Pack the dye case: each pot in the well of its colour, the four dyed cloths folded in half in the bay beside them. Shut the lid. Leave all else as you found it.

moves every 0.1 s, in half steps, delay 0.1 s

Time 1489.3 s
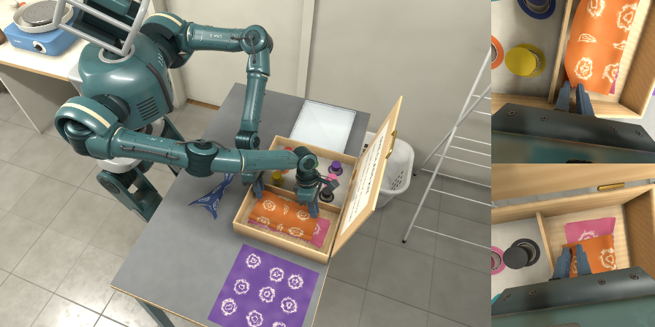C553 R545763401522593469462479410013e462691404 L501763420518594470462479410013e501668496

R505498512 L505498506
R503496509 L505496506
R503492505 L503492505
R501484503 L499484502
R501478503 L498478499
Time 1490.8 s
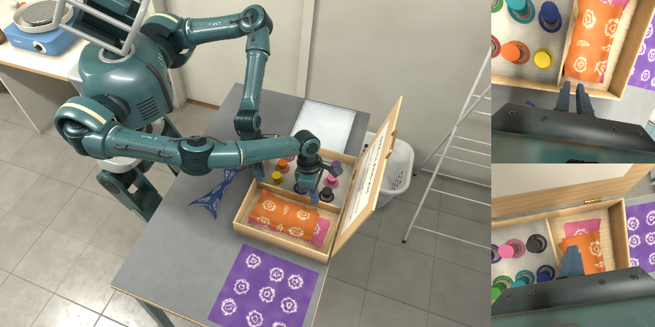C553 R543744402518595475462483409000e462679397 L501743425515596476462483409013e501656503

R477488474510500507500 L500482534510500507500
R475492471510500507500 L501484536511500505500
R475496471513502506500 L499488535511502505500
R475498473512502508500 L499490535511502505500
R475498471512502508500 L501488536511500505500
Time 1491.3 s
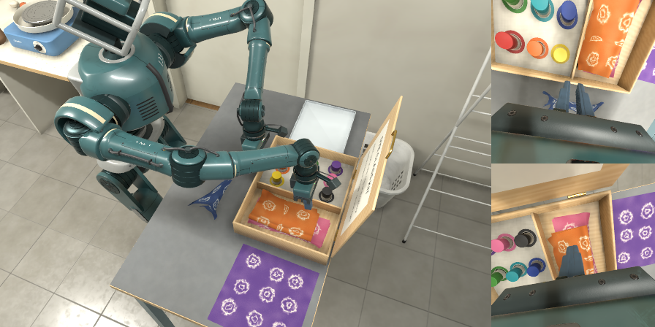C553 R536741394512598485462490408000e458677387 L500739434509598485462489408013e501654510

R477496474510500507500 L501488536511500505500
R477496474510500507500 L500488534511502505500
R480498477510502507500 L499490531511502505500
R482500478509502505500 L500492527509500505500
R483498480507500504500 L501492525507500504500
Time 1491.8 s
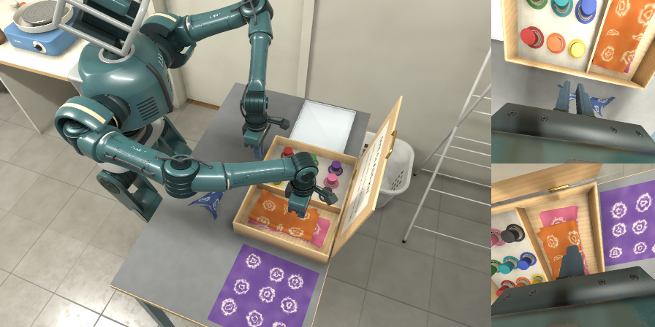C553 R531741387505600495462497408000e454677379 L500736443504600495461496408013e502652515

R484498483507500504500 L500494521507500504500
R489498488505500504500 L501494517505500504500
R491500489503502503500 L502496513504500501500
R494498492503502503500 L501496511504500501500
R495498494 L500498508
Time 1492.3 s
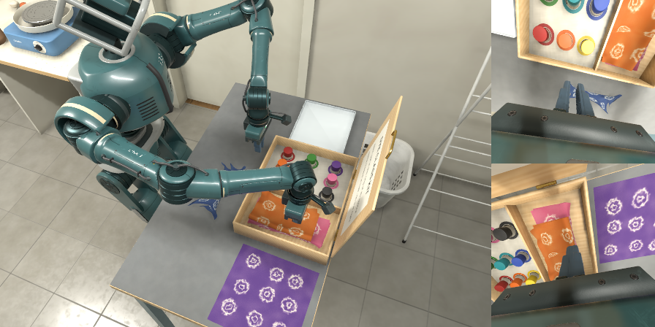C553 R527740383501600499461500408000e452677376 L501734448501600499461500408013e502651518

R497500497 L501498504
hold
hold
hold
B499498500
B497494500
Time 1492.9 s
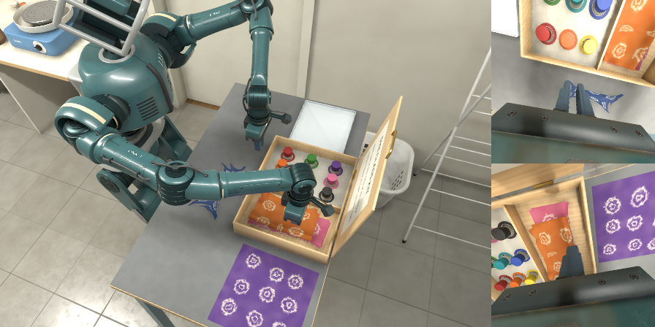C553 R527740383501600500461500408000e452677375 L501734449500600500461500408013e502651519

B494489500
B491483499
B489479499
B487475499
B485471500
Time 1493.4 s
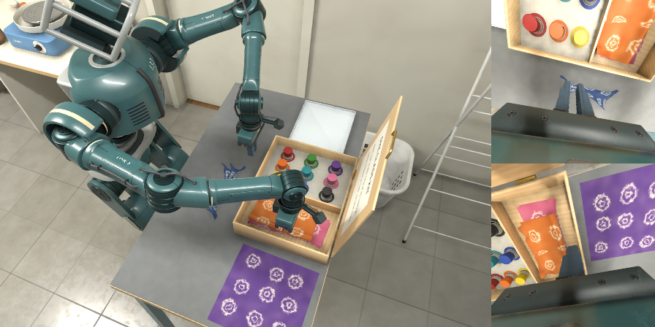C553 R520740377501600500461500408000e446677370 L494734443500600500461500408013e496651513

B483468499
B482466499
B482464499
B482463499
B481463499
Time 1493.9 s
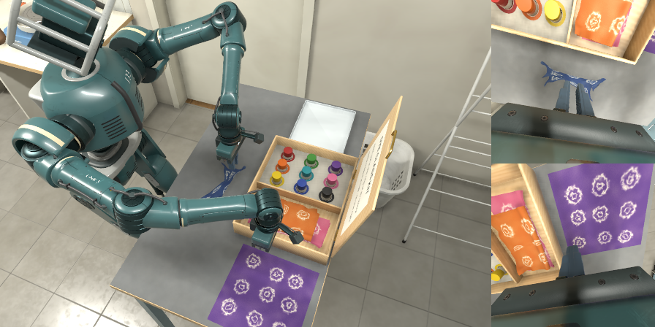C553 R504740363501600500461500408000e431677357 L478734429500600500461500408013e481651500

B481464499
B482466499
B484469499
B486472499
B488476499
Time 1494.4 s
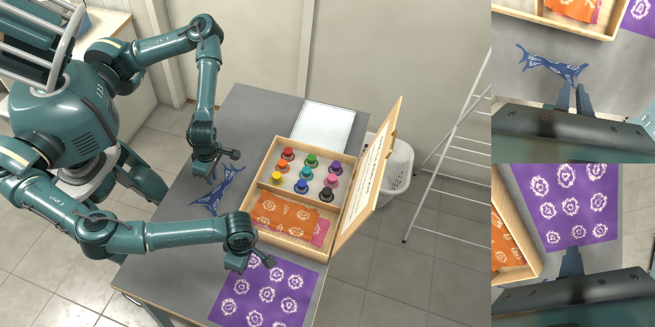C553 R487740349501600500460500408000e414677343 L462734415501600500461500408013e465651486

B489480500
B492484500
B495489500
B497495500
hold
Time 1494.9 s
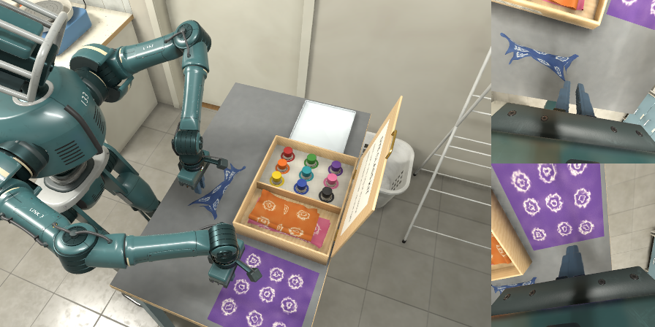C553 R480740342501600500460501408000e405677335 L454734408501600500461500408013e456651478

hold
hold
hold
hold
hold
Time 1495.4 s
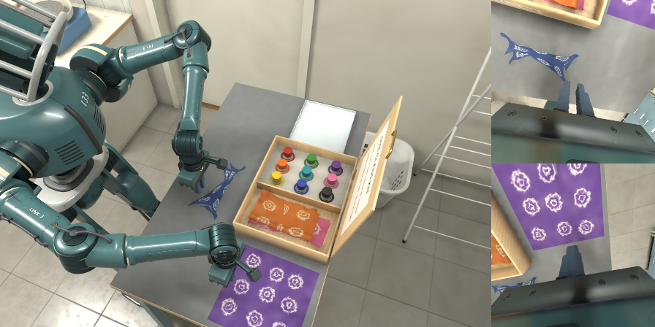C553 R480740342501600500460500408000e405677335 L454734408500600500461500408013e456651478

R501504503
R503512503
R505522506
R506530506
R508540509
R511548512
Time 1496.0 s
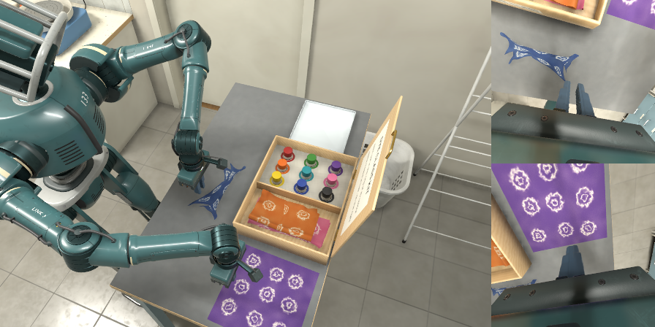C553 R481744343501600500460500408000e406680337 L454734408500600500461500408013e456651478

R510552514
R509554511500500500500
R508554509
R508552509
R506546506500500500500
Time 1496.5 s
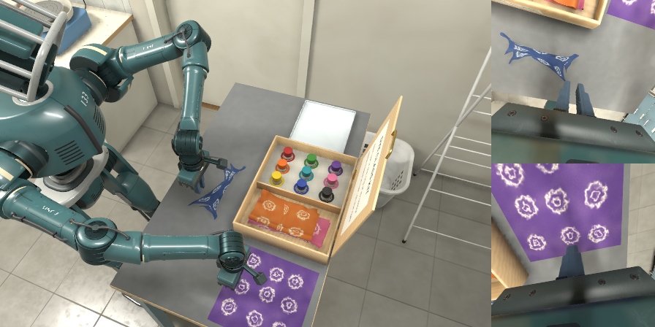C553 R483758346500600500460500408000e409688345 L454734408501600500461500408013e456651478

R503540503
R503532503
R501524503500500500500
R501516503
R502510501
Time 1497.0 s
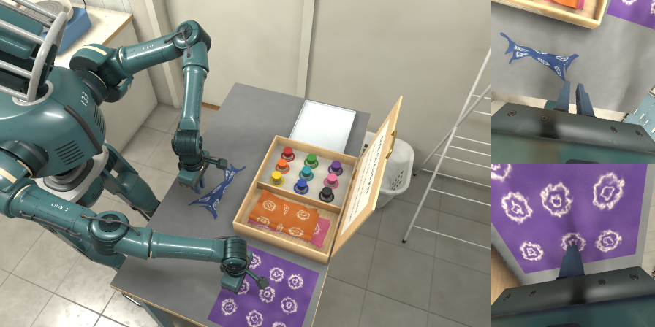C553 R484768347500600501460501408000e411695353 L454734408501600500461500408013e456651478

hold
R500502500
hold
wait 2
R500502500
R500504500
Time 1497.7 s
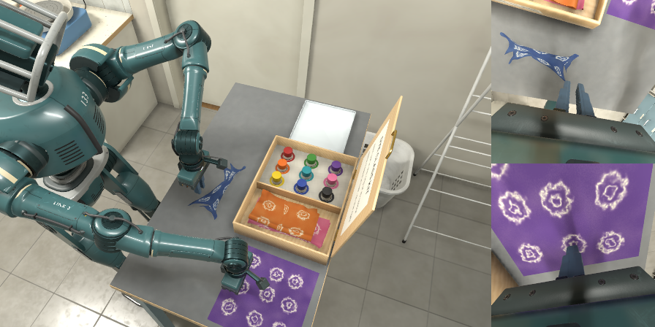C553 R484770347500600500460500408000e412696355 L454734408500600500461500408013e456651478

R500506500
R500504500
R500504500
R500504500
R497504501
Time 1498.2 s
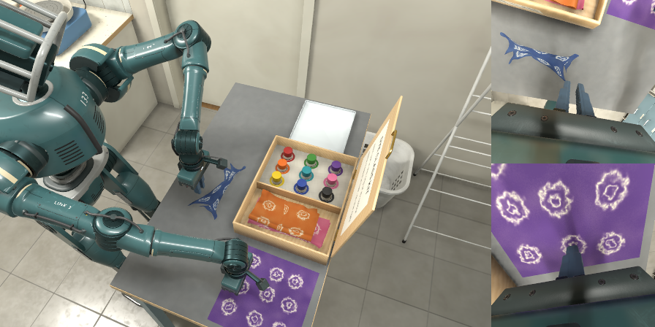C553 R484770347500600500460501408000e412697356 L454734408501600500461500408013e456651478

R495506503
R491506503
R486504506
R479504508
R474506511
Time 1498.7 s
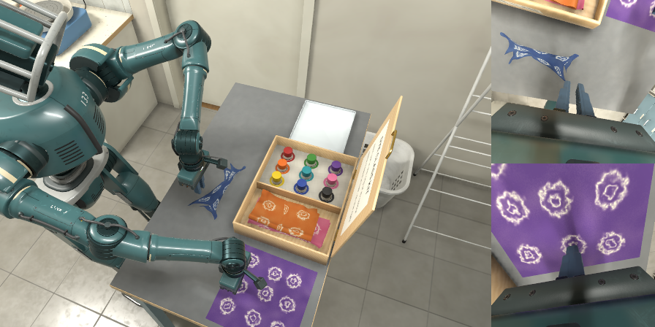C553 R483770348501600500460501408000e410695350 L454734408500600500461500408013e456651478

R469506511
R464506514
R460506515
R457506516
R452506519
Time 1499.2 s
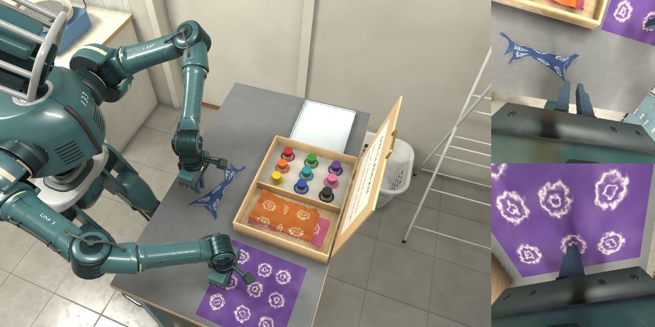C553 R474771351501600500460501408000e405692337 L454734408500600500461500408013e456651478

R447506521501498503500
R447506521
R445506521
R445506521
R447506521
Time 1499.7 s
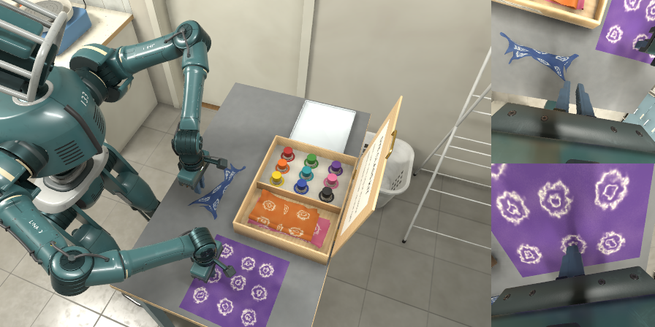C553 R462771357501600500461501408000e398689327 L454734408500600500461500408013e456651478

R448506519
R446506519
R445506521
R445506521
R445506521499498502500
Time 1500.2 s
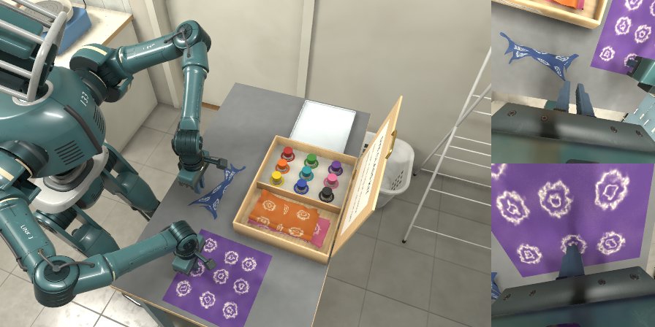C553 R449771362501600500461501408000e392688321 L454734408500600500461500408013e456651478

R447506521
R447506521
R447506521
R446506519
R445506521
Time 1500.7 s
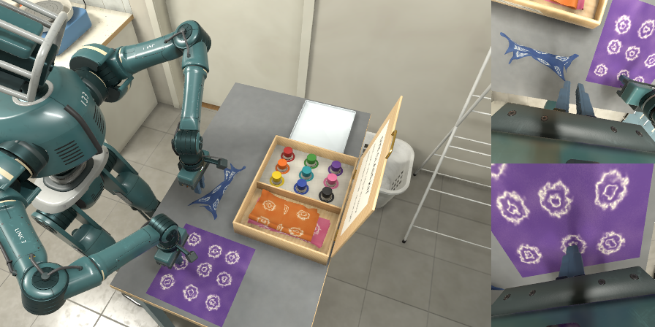C553 R436771367501600500461500408000e388687317 L454734408500600500461500408013e456651478

R445506521
R445506521
R445506521
R445506521
R450506520501498503500
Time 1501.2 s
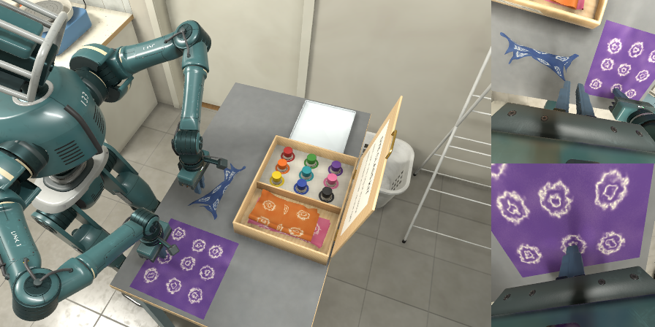C553 R422771372501600500461500408000e384687314 L454734408500600500461500408013e456651478

R450506518
R455506515
R458506514
R462506513
R467504513
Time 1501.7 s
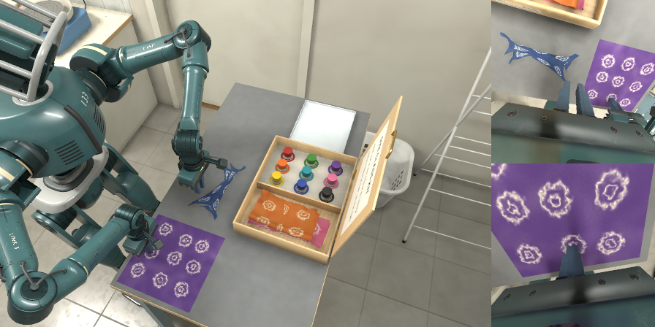C553 R412771376501600500462501407000e381689313 L454734408500600500461500408013e456651478

R471504512
R474506509
R479504508
R482504505
R486504504
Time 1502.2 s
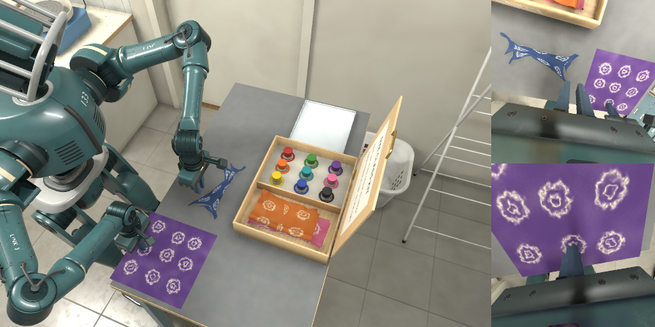C553 R406771379500600500462501407000e381690313 L454734408500600500461500408013e456651478

hold
hold
R496504501
hold
hold
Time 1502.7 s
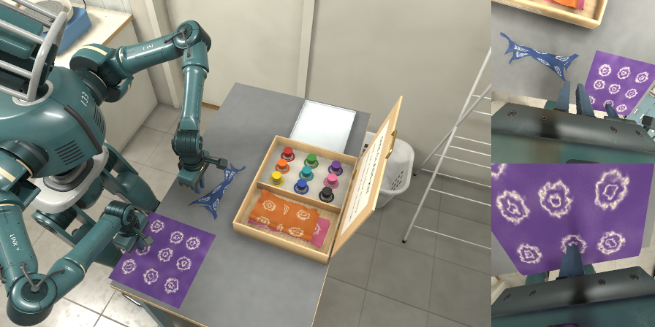C553 R405771379500600500462501407000e381690313 L454734408500600500461500408013e456651478

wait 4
R496506501
R494504500
R493504502
R493504502
R491504503500498500500
R491504501
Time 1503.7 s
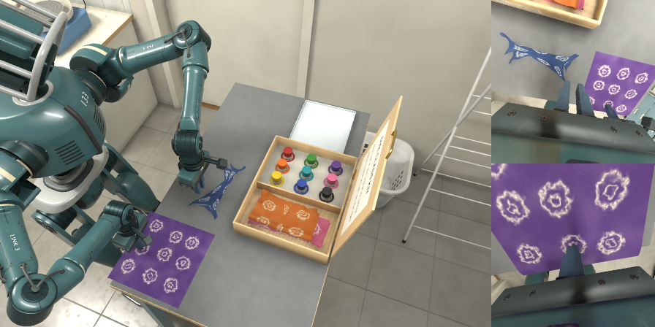C553 R404771379500600500462501407000e380690313 L454734408500600500461500408013e456651478

R491504501
R491504501
hold
hold
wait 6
R496500501 L500500500501502498500
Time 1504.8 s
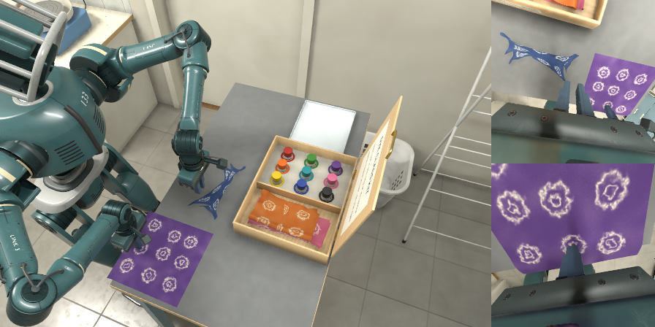C553 R403771380501600500463501407000e380691313 L454734408500600500461500408013e456651478

R496494501 L501502498501504498500
R500486500 L499502497501506498500
R505480497 L499502497501506496500
R505476497 L499504496502508494500
R508478496 L501504496502512494500
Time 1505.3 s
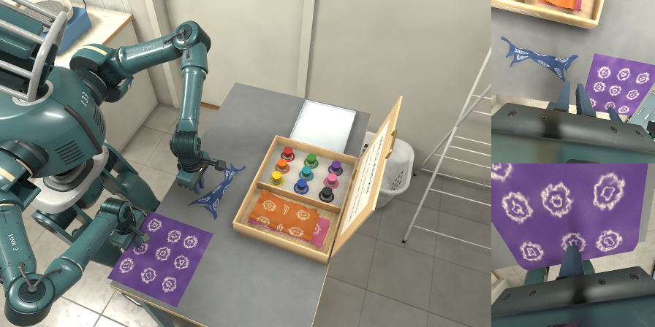C553 R403768380500600500463500407000e380689312 L454734408503600501457502410013e456651477

R512480495 L501504496502514494500
R514482494 L499506496500514492500
R516484490 L500506494501516490500
R516484488 L500506494504518489500
R518484489 L500508494504520489500
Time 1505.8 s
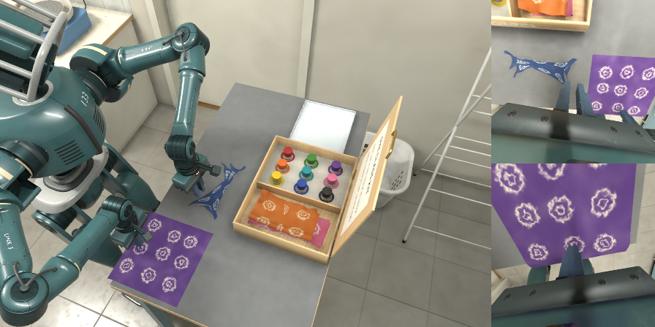C553 R406763378500600500463501407000e379685311 L454736406511599502445507417013e455650474

R519486487 L500508492504520489500
R517488484 L500508492504522489500
R516488482501504498500 L498508493502522486500
R518490483500512494510 L498508493502522486504
R518492483500522487507 L500508492504522489500
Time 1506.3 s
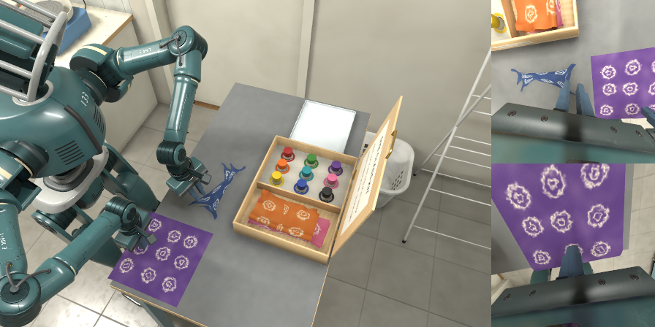C553 R411759374501600501461501408000e378683310 L454738405523597501431517430013e454649469

R518494483501528484511 L500508492504522489507
R518494483502530482500 L500508492502522488500
R516494482500532481514 L500508492502522486505e489490480
R516496482500532481500 L499508491504522487500
R517496480500532481507 L498508493504522489506
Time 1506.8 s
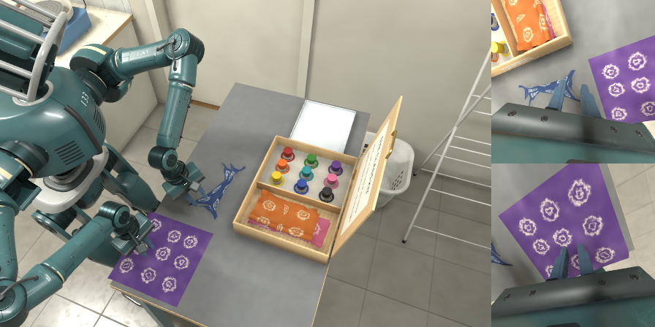C553 R416757369517598499438510422018e372683307 L455740402535594499421528446028e452648464

R517494480502532482500 L500508494502522488500
R519494481500532481507e485502493 L500508492502522488506
R519496481500532479500e489504496 L500508492504522487500
R516496482500532481507 L500508492504522487506
R516496482502532482500 L500508492504522487500
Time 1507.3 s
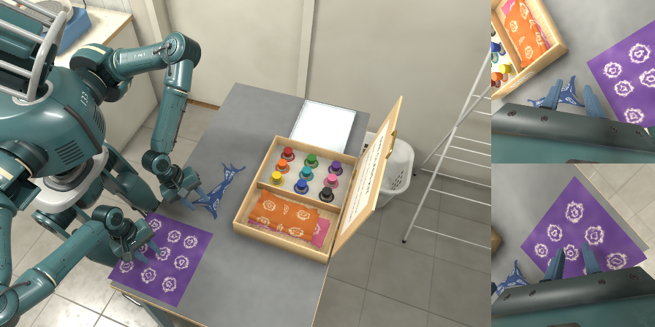C553 R421756364533594492421523444037e367685305 L455742400545589494415540465044e451647460

R519494481500532481507 L500508494502522488505
R517496480500532481500 L500508494502522488500
R519496481500532481507 L499508491504522489506
R517496480500532481500 L499508491504522487500
R517494480500530481507 L500510492504522487506
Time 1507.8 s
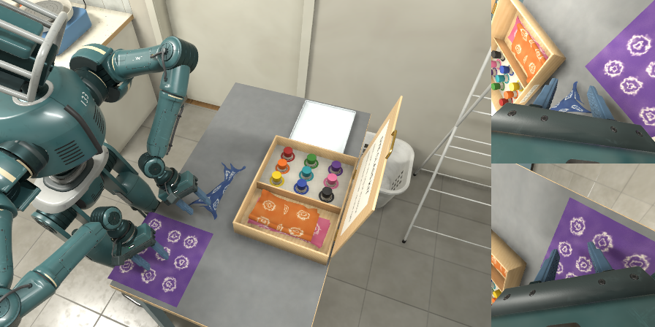C553 R426755359545587480413538470054e366688305 L455744398553584486415550484057e449648456

R518496483500530479500 L500508492502522488500
R518496483500532481507 L500508494502522488506
R517496480502532482500 L498508493504522489500
R517494480502532482506 L499508491504522489505
R516496482500530481500 L500508492502522488500
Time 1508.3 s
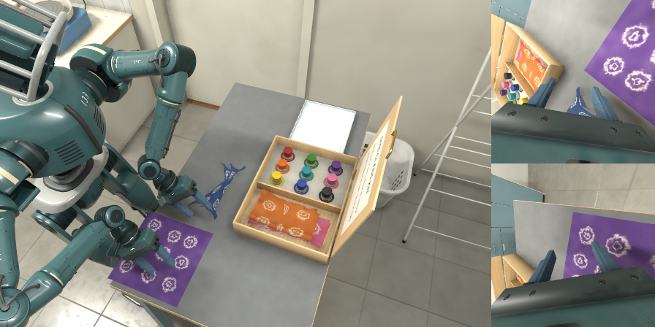C553 R430753353552579467416554496072e367693307 L455747396558578477420560503074e448648452

R515496484499528483500 L500508494502520488500e502512494
R513496485500526485500 L502506494504518489500e503512497
R513496485500524485500 L500506494503518490500
R512498487500520487500 L499506496502516492500
R510498488499518489500e513502506 L499506496502512492500
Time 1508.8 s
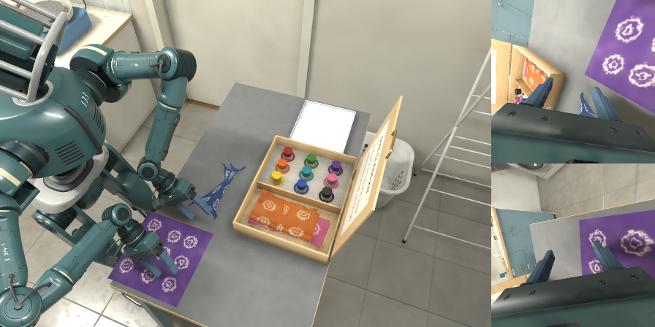C553 R434752349553571454426566516075e371698309 L455749394561573468429568518075e448651450

R509496490500516492500 L501504496502510492500e503512497
R507498492500512492500 L501502496500510494500
R504500495500510494500 L501504498499508496500e512514510
R504498495499508496500e511494504 L501502498501506496500e512516510
R505498497501506498500
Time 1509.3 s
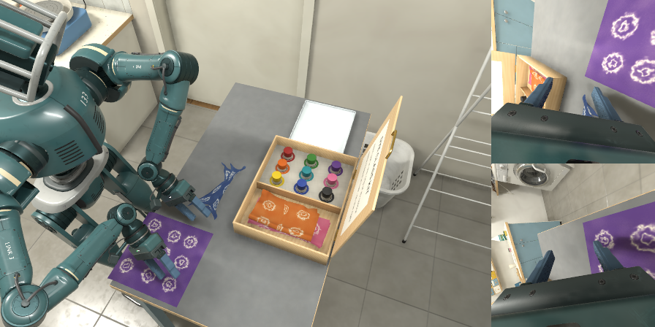C553 R436752347552567447434571525075e373699311 L455750393562570464435571525075e449653450

R503500499501504498500e510488501 L500502500500502500500
hold
hold
hold
B497500500
B488499500
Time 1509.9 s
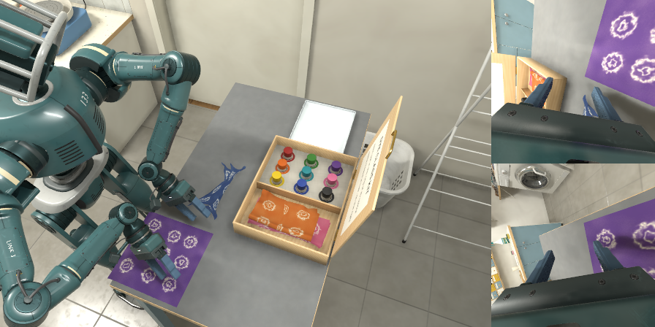C553 R437752347552567446435571527075e375697311 L455750393562569463435572526075e450655451

B474497501
B461494501
L496496501 B451493501
B444492501
B439492502
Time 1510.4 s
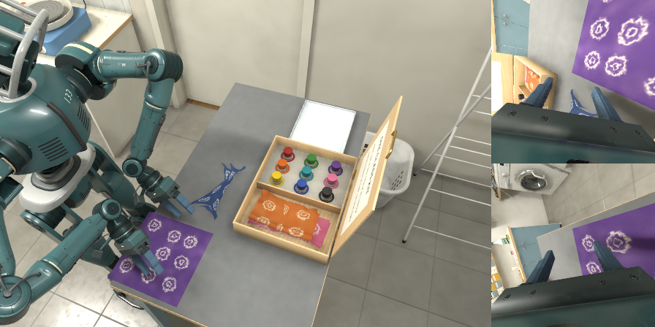C553 R422752351552567446435571527075e360697315 L440750397562569463435572526075e435654455

B438491502
B440492502
B446493501
B454494501
B466495501
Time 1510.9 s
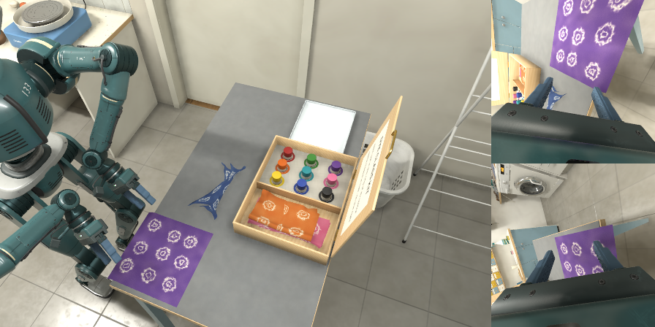C553 R391752359552567447435572526075e330697323 L408750406562569464435572526075e403654464

B479497501
B492499500
hold
hold
hold
